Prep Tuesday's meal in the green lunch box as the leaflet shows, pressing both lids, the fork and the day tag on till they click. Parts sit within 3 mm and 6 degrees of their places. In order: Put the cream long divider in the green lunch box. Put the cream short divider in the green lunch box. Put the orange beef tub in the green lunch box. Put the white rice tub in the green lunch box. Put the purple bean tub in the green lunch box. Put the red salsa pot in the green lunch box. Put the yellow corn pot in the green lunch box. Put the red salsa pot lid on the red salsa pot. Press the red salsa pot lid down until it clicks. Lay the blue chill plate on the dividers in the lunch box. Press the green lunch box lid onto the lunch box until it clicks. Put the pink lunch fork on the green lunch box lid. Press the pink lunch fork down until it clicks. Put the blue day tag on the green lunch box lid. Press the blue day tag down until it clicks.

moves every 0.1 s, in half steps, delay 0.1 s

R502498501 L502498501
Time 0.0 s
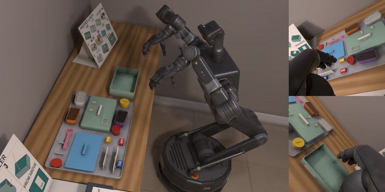C539 R544761673501600500402501482096t515488623i521606624m504606625r487607622l472604602e559736753 L551754591500600500598500518096t515512623i521394624m504394625r487393622l472396602e623745547

hold
Li501500500r500511501l500502501
R502498504 L502496504i502500500m501500500r500542494l502524507
Lm502500500r502564467l506554496
Li502500500r503552448l507562468
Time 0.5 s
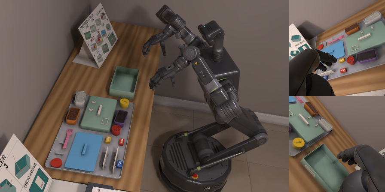C539 R544761673501600500402501482096t515488623i521606624m504606625r487607622l472604602e559736753 L551754591500600500598500519096t515512623i522395624m504394625r487409622l472402605e623745547

Lr502523455l504538454
Lr501503476l502512462
Ll500500484
Lr500500497l501500495
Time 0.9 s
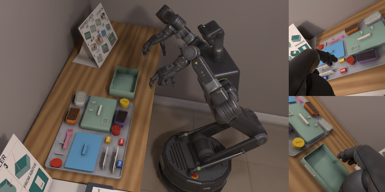C539 R544761673501600500402501482096t515488623i521606624m504606625r487607622l472604602e559736753 L551754591500600500598500519096t515512623i524395624m506394625r490460570l478461565e623745547

Lr500500498 B500503496
B501510487
Ll500500499 B503521474
B505532461
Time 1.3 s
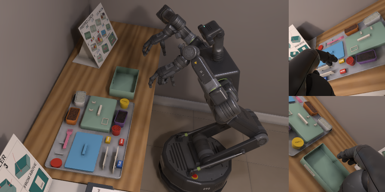C539 R544761674501600500401501484096t515488623i521606624m504606625r487607622l472604602e561736753 L549754592500600500599500517096t515512623i524395624m506394625r490460567l479461560e621745546

B507541449
B508548439
B509554432
B510558427
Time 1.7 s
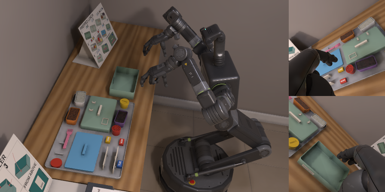C539 R544761672501600500400501498096t515488623i521606624m504606625r487607622l472604602e572736748 L538754590500600500600500503096t515512623i524395624m506394625r490460566l479461560e603745535

B512561422
B512561422
B511558425
B510555430
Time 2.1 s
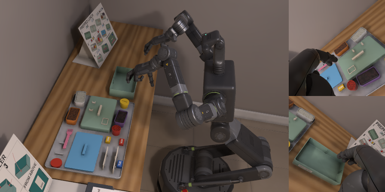C539 R545761670501600500402501520096t515488623i521606624m504606625r487607622l472604602e589736739 L521754592500600500598500481096t515512623i524395624m506394625r490460566l479461560e572745525

B509551436
B507544445
B505535455
B504525468
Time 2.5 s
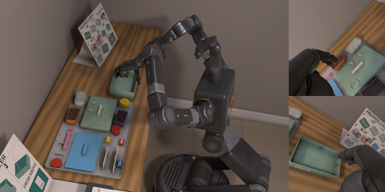C539 R545761669501600500408501538096t515488623i521606624m504606625r487607622l472604602e602736728 L506754596501600500592500462096t515512623i524395624m506394625r490460566l479461560e543745521

B502516480
hold
hold
hold
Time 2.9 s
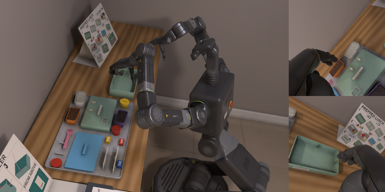C539 R545761669501600500410501545096t515488623i521606624m504606625r487607622l472604602e606736724 L501754599501600500590500456096t515512623i524395624m506394625r490460566l479461560e533745521

hold
hold
hold
hold
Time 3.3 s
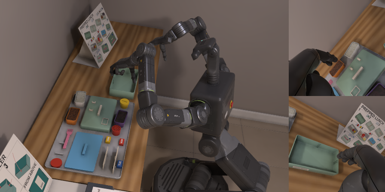C539 R545761669501600500410501544096t515488623i521606624m504606625r487607622l472604602e605736724 L502754599500600500590500456096t515512623i524395624m506394625r490460566l479461560e534745521

hold
L504510481500498500500t500499500i500503501m500501500
L503526458500494500500t500494501i500510501m500507500
L501542432500492500500t500489501i500515501m500512500
